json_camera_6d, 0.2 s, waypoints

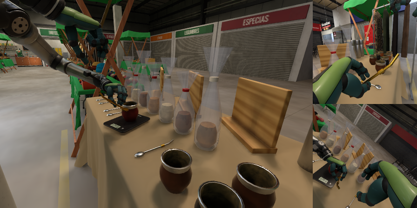R -194 -146 455, 14 81 56, 58 -53 62, 40, tips 15 19 124, 24 74 125, 6 75 125, -10 40 66, -21 39 59. L -169 -2 648, 22 85 -47, -87 39 30, 9, tips 16 -35 123, 23 -59 124, 6 -59 124, -10 -43 56, -22 -42 51. Camera 371, 1 -95 -31
{"right": {"position": [-0.194, -0.146, 0.455], "rotation": [-0.804, -0.240, 0.544, 0.578, -0.530, 0.621], "gripper": 0.040, "thumb": [0.015, 0.019, 0.124], "index": [0.024, 0.074, 0.125], "middle": [0.006, 0.075, 0.125], "ring": [-0.010, 0.040, 0.066], "little": [-0.021, 0.039, 0.059]}, "left": {"position": [-0.169, -0.002, 0.648], "rotation": [-0.446, -0.344, -0.826, -0.868, 0.393, 0.305], "gripper": 0.009, "thumb": [0.016, -0.035, 0.123], "index": [0.023, -0.059, 0.124], "middle": [0.006, -0.059, 0.124], "ring": [-0.010, -0.043, 0.056], "little": [-0.022, -0.042, 0.051]}}

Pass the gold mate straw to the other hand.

{"right": {"position": [-0.205, -0.154, 0.480], "rotation": [-0.850, -0.213, 0.482, 0.508, -0.576, 0.641], "gripper": 0.040, "thumb": [0.015, 0.020, 0.124], "index": [0.024, 0.074, 0.126], "middle": [0.006, 0.075, 0.125], "ring": [-0.010, 0.040, 0.066], "little": [-0.021, 0.039, 0.059]}, "left": {"position": [-0.182, -0.018, 0.650], "rotation": [-0.365, -0.433, -0.824, -0.885, 0.436, 0.163], "gripper": 0.000, "thumb": [0.018, -0.050, 0.118], "index": [0.023, -0.052, 0.122], "middle": [0.006, -0.051, 0.121], "ring": [-0.010, -0.042, 0.056], "little": [-0.022, -0.042, 0.051]}}
